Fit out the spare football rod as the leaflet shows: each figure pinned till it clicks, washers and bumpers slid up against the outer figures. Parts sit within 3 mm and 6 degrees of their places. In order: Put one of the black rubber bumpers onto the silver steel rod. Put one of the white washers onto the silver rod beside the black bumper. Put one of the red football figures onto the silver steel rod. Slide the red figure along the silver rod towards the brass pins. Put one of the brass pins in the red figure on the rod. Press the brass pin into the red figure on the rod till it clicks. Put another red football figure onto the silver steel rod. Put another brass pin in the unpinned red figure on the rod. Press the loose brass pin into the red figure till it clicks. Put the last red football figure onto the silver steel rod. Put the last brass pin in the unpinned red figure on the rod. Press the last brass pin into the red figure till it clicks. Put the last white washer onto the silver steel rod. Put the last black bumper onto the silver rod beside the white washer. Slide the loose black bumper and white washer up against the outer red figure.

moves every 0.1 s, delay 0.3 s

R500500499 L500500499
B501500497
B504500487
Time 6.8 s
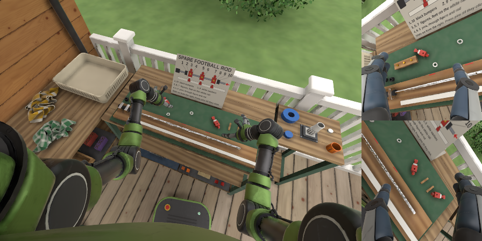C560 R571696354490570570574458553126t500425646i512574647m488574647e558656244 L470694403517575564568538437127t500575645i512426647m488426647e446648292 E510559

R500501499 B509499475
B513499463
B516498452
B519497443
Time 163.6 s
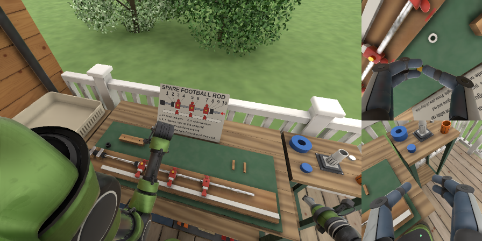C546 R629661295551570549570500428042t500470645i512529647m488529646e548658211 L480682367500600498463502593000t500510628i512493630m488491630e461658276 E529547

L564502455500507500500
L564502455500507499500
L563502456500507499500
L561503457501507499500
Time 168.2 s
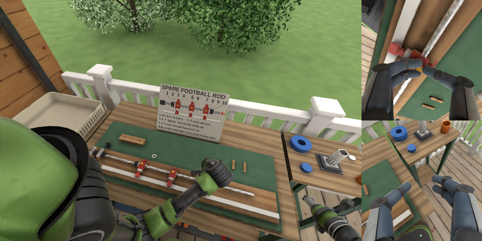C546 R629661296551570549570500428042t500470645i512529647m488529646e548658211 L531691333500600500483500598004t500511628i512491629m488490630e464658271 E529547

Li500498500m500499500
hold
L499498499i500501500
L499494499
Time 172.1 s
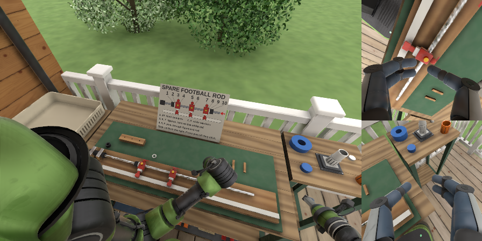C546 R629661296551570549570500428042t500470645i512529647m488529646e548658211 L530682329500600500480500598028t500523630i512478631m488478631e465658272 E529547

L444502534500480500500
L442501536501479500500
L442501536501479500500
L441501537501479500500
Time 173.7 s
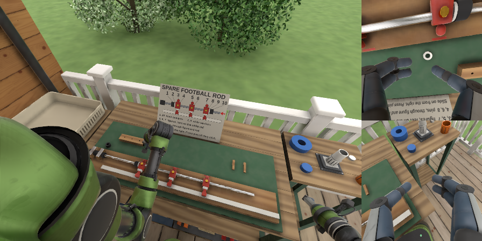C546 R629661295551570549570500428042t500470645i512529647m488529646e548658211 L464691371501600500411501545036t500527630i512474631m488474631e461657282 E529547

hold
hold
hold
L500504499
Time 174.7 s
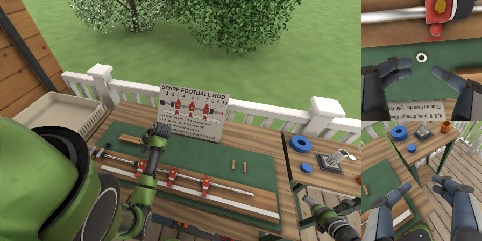C546 R629661295551570549570500428042t500470645i512529647m488529646e548658211 L462695372500600500409500543036t500527630i512474631m488474631e461658282 E529547

L500515500
L500510499
L500507500
hold
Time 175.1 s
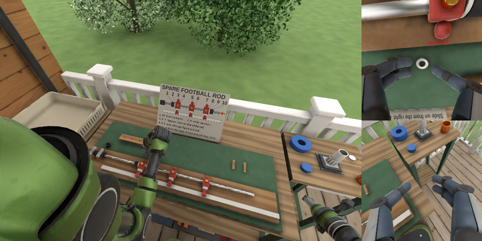C546 R629661295551570549570500428042t500470645i512529647m488529646e548658211 L462702372500600500409500543036t500527630i512474631m488474631e461658281 E529547

hold
hold
hold
Lt500495500i500505500m500505500
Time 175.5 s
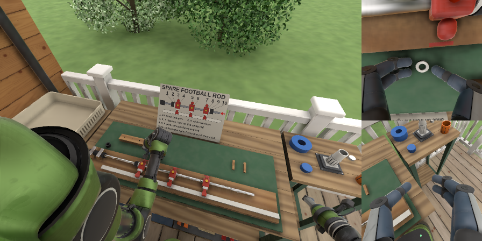C546 R629661295551570549570500428042t500470645i512529647m488529646e548658211 L462704372500600500409500543036t500527630i512474631m488474631e461658280 E529547

hold
Lt500495500i500505500m500505500
Lt500495500i500505500m500505500
Lt500495500i500505500m500505500
Lt500495500i500505500m500505500
Lt500495500i500505500m500505500
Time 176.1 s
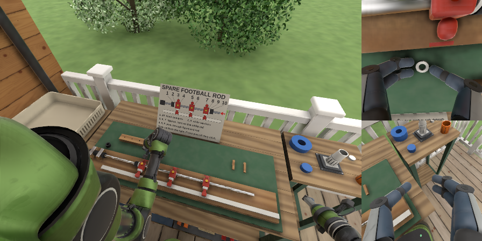C546 R629661295551570549570500428042t500470645i512529647m488529646e548658211 L462704372500600500409500543026t500522630i512479631m488479631e461658280 E529547

Lt500495500i500505500m500505500
Lt500498499i500501499m500501499
L499502499t500497497i500503497m500503497
Li500503497m500503497
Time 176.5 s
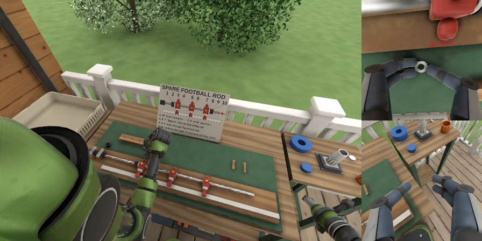C546 R629661295551570549570500428042t500470645i512529647m488529646e548658211 L462704372500600500409500543016t500517630i512484631m488484631e461658280 E529547

Lt500496498i500504498m500504498
hold
hold
L500503499
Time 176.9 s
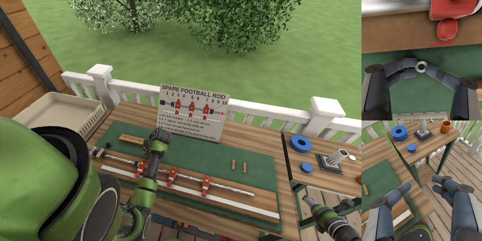C546 R629661295551570549570500428042t500470645i512529647m488529646e548658211 L462704372500600500409500543014t500515628i512484630m488484630e461658280 E529547

hold
L500502499
hold
hold
hold
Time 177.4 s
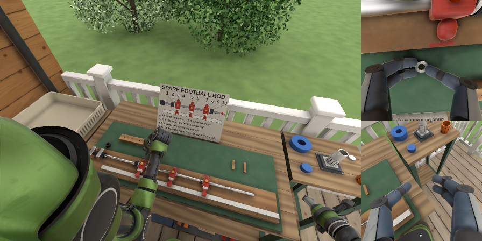C546 R629661296551570549570500428042t500470645i512529647m488529646e548658211 L462704372500600500409500543014t500515628i512484630m488484631e461658280 E529547

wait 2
L500500500
L499498499
L499493499
L499487499
L500477500
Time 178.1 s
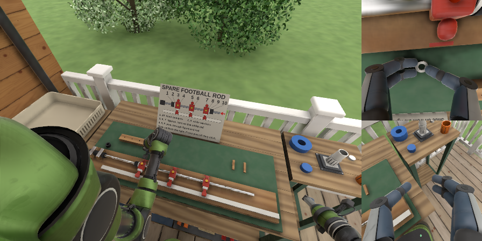C546 R629661296551570549570500428042t500470645i512529647m488529646e548658211 L462704372500600500409500543014t500515629i512485630m488484630e461658280 E529547

L500469500
L500463500
L500460500
L500465500
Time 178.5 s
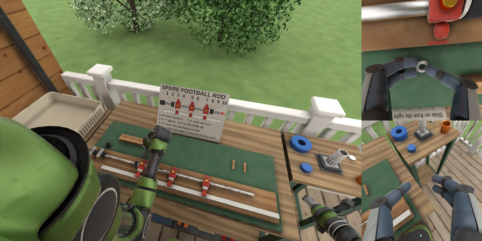C546 R629661295551570549570500428042t500470645i512529647m488529646e548658211 L462697372500600500409500542014t500515629i512485630m488485630e461658281 E529547

L500473499
L500484499
hold
hold
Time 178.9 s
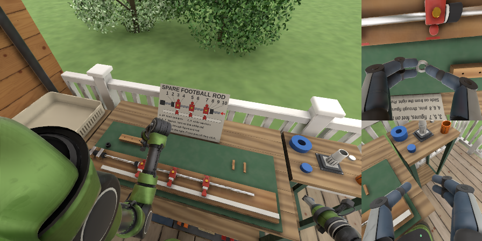C546 R629661295551570549570500428042t500470645i512529647m488529646e548658211 L462685372500600500409500542014t500515629i512485630m488485630e461657284 E529547

hold
hold
B501497497
B505487489
Lt500496497i500502499m500503499 B510473478
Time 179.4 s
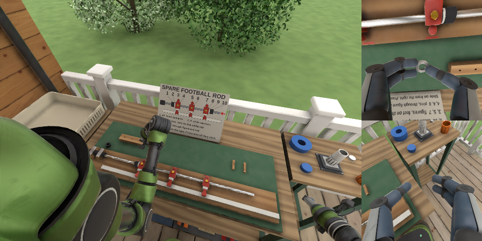C546 R629661295551570549570500428042t500470645i512529647m488529646e548658211 L462683372500600500409500543014t500515629i512485630m488485630e462657285 E529547

B514460467
B516451460
B518446456
B518447456
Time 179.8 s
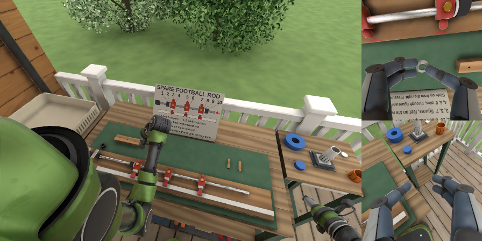C546 R636661292553570548568499427042t500470645i512529647m488529646e557658207 L471683372501600500411501545014t500515629i512485630m488485631e474657285 E529547

B516452460
B513461467
B509472476
B505486488
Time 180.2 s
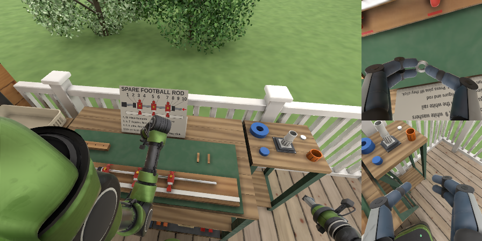C547 R637663289553570547567500426042t500470645i512529647m488529646e555659206 L473684372500600500411500546014t500515628i512485630m488484631e472658285 E528547

hold
hold
hold
hold
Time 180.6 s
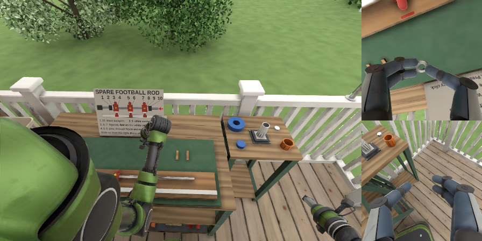C548 R625665293552571548568500426042t500470645i512529647m488529646e541661210 L460686374499600500411500545014t500515628i512485630m488484631e457660287 E528547

hold
hold
hold
L505501496499503501500
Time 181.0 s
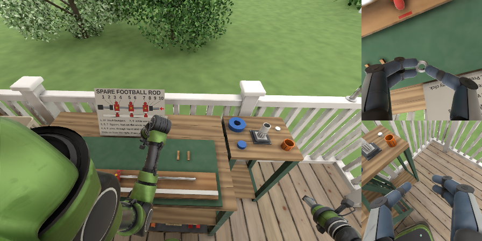C547 R628658293552570548569500427042t500470645i512529647m488529646e546655209 L463679372500600500410500544014t500515628i512485630m488484631e461653285 E529547

L514501492498507503500
L528501485495514506500
L539501479493519509500
L548502474492524511500
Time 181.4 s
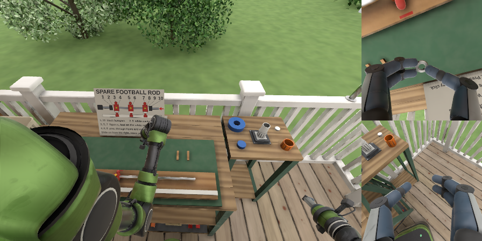C547 R627657293552570548569500427042t500470645i512529647m488529646e546655210 L463679372499600499411500545014t500515628i512485630m488484631e461653285 E529547

L552502472491526513500
L554503471491527514500
L554503471491527514500
L554503471491527515500
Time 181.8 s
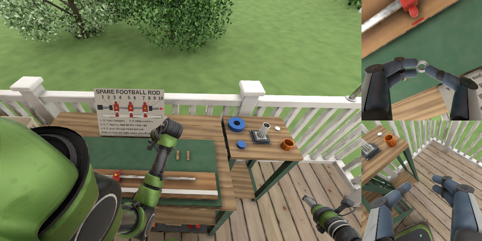C547 R627658293552570548569500427042t500470645i512529647m488529646e546655210 L475680365488599493423495564014t500515628i512485630m488484631e463654282 E529547

L553502471491526515500
L553502471491525517500
L552503471491525518500
L551503471491524519500
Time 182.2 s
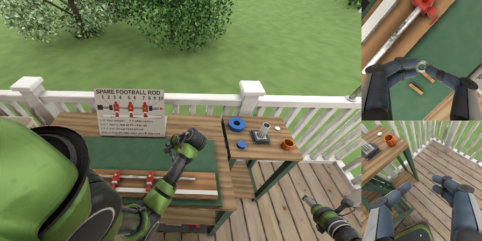C547 R627658293552570548568500427042t500470645i512529647m488529646e546655210 L493680355468594490448491585014t500515628i512485630m488484631e468653282 E529547

L550503472491523519500
L549503473491522520500
L545504474490520522500
L537506478490517524500
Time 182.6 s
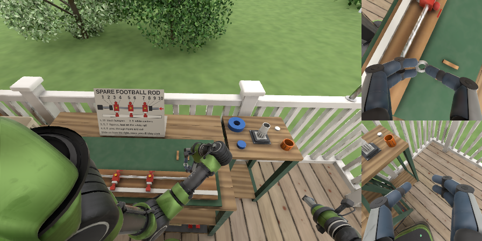C547 R627658293552570548568500427042t500470645i512529647m488529646e546655210 L510681346446584494477492597014t500515628i512485630m488484631e477651282 E529547

L527509483490513525500
L516512488489509527500
L508515492489506528500
L502516494489504528500
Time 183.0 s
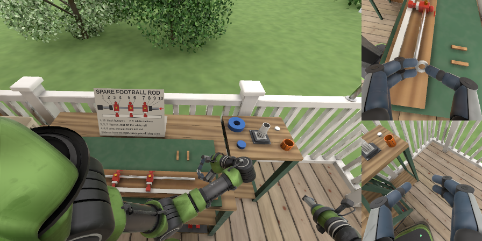C547 R627658293552570548568500427042t500470645i512529647m488529646e545655210 L524682338425566500500500600014t500515628i512485630m488484631e489648283 E529547

L499517496490503526500
L495517497491503522500
L491517498493502516500
L487514498496501509500
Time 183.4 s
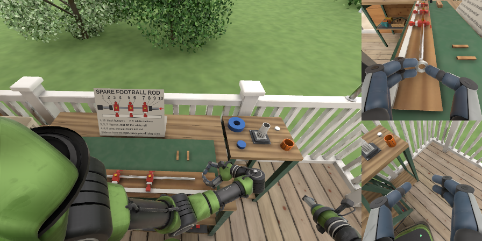C547 R627658293552570548569500427042t500470645i512529647m488529646e545655210 L526686335408538499505514599014t500515628i512485630m488484631e501642286 E529547

L486511499
L488507499
L491504500
L494502500
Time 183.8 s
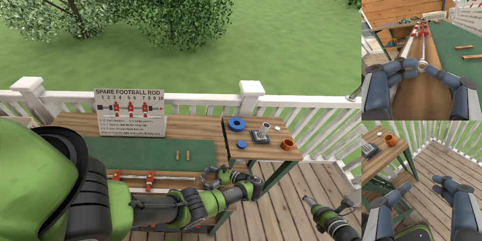C548 R625664293552570548568500426042t500470645i512529647m488529646e542661210 L522697335402521500505522598014t500515628i512485630m488484631e502646289 E529547

hold
hold
hold
hold
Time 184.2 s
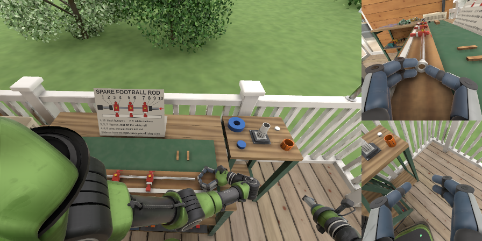C547 R627658293552570549569500427042t500470645i512529647m488529646e545655210 L521691335402521499504522598014t500515628i512485630m488484631e502641287 E529547

hold
L499501499
L498502499
L497502500
L495502500
L493502500
L492501500
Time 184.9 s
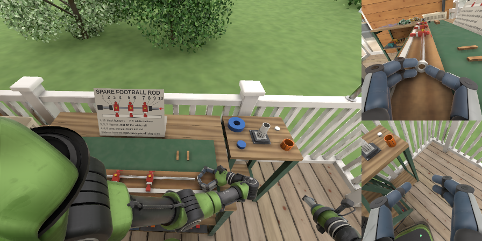C547 R627658293552570549569500427042t500470645i512529647m488529646e545655210 L520692335402521499504522598014t500515628i512485630m488484631e502641287 E529547

L492501500
L493501500
L493501499
L493501499
